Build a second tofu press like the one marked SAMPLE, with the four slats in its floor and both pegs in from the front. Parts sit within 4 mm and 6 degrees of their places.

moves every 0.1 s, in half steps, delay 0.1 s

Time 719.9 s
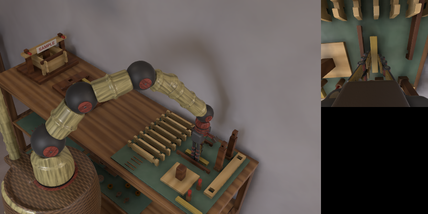C540 R564825546500600499564500577022e491685517

hold
R498496500500500500490
hold
hold
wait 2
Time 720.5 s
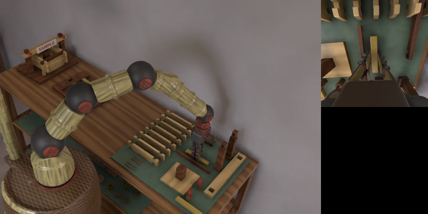C540 R564825546500600499564500576021e491685517

hold
R492466503
R483438510
R461426529
R435440547
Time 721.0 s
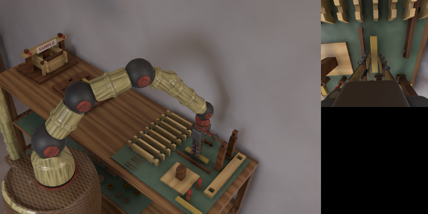C540 R563819547501600500564500577021e488681516

R421460562
R416478567500500502500
R414490567
R414494567500502502500
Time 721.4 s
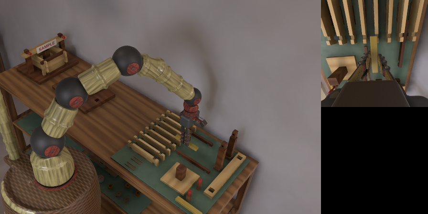C540 R548810559501600499565500576021e477672521

R412496568
R412496568
R412496568
R412496570502502502500
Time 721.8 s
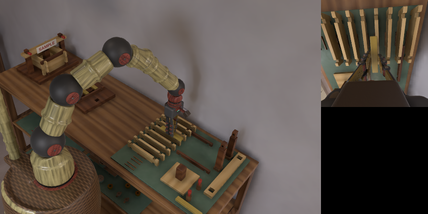C540 R529810574501600499565500576021e468668528

R412496568
R414496567
R414498567
R414498567
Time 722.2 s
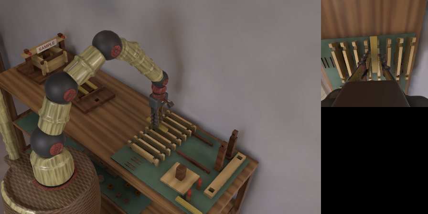C540 R511810589501600499566500575021e458666536

R414496567500502502500
R414496567
R416496567
R416496565
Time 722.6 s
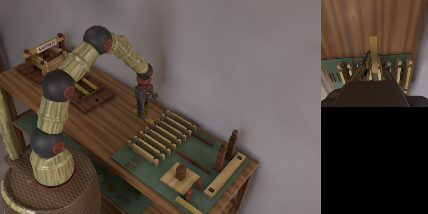C540 R492810604501600499567501575021e449666543

R416496565502502500500
R416496565
R416498565
R416496565
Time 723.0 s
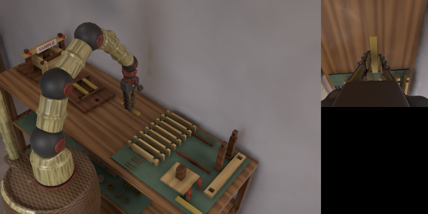C540 R474810618501600499567500574021e440667551

R416496565502502502500
R416496565
R414496565
R414496565500500502500
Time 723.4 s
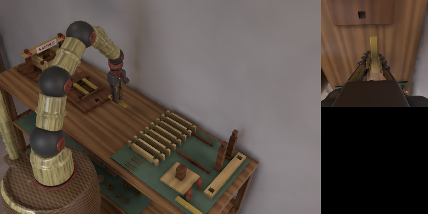C540 R455810633501600499568500573021e431670558

R416496565
R416496565502502502500
R416496565
R416496565
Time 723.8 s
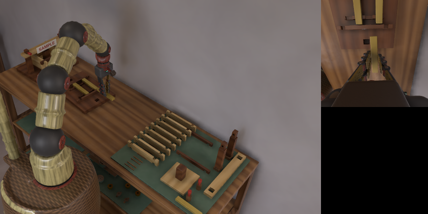C540 R437810648501600499569500573021e421676566

R416496567
R416500565
R419504561500502502500
R426508556
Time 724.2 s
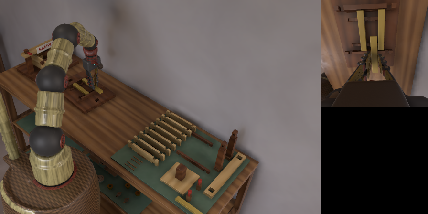C540 R418810663501600499569500572021e412683574

R443514542
R463518527
R483512510
R496500501
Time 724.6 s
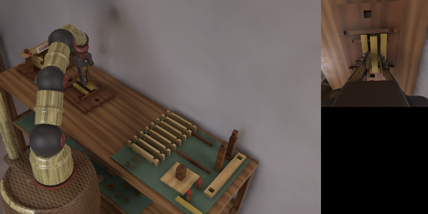C540 R406814673501600498570501572021e406693581

hold
R501496496
hold
hold
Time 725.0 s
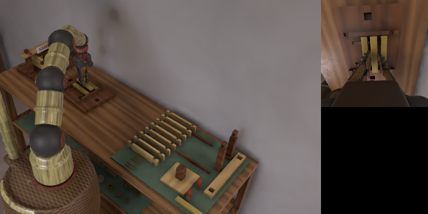C540 R405814673500600499570501572021e406693581

R501496496
hold
hold
R501496496
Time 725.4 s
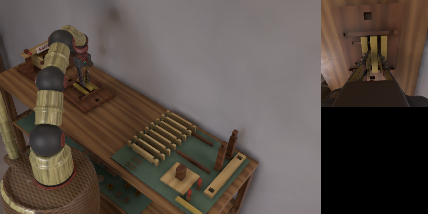C540 R405815673500600499570501572021e406693581

hold
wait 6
R500498498
R500504498
R499508496
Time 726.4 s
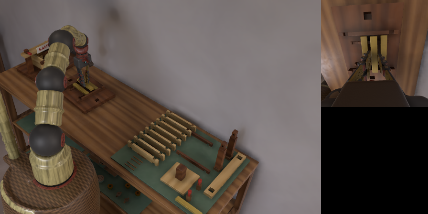C540 R405815673500600499570501572021e406694581

R499510496
R502508498502500500500
R502508498
R500506498
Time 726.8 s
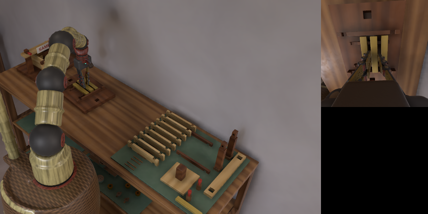C540 R405818673500600499570501572021e406695582

R499504496
hold
hold
hold
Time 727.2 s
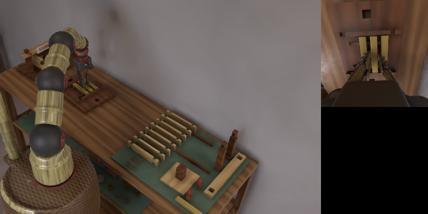C540 R405819673500600499570500572021e406696582

hold
hold
hold
hold
R499496496500500500510
R499496496500500500505
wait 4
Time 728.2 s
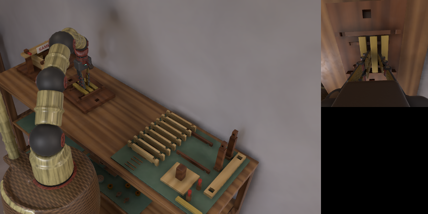C540 R405819673500600499569500572025e406696582

R503482492
R508454485
R524440465
R544452438
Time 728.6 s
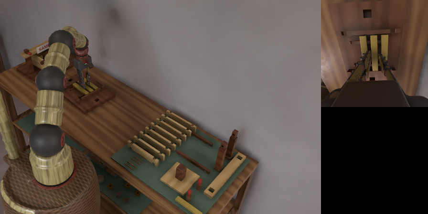C540 R406816672500600499570500572026e406693580

R560474416500500500512
R565486409
R565490409498498500500
R565490409
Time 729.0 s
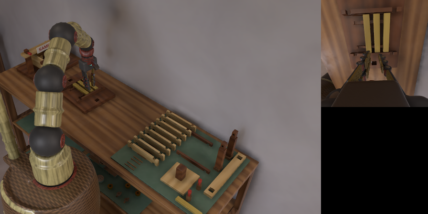C540 R417809656500600500570500572026e412678570

R565490409
R565490407
R565490407
R565492407500498498500
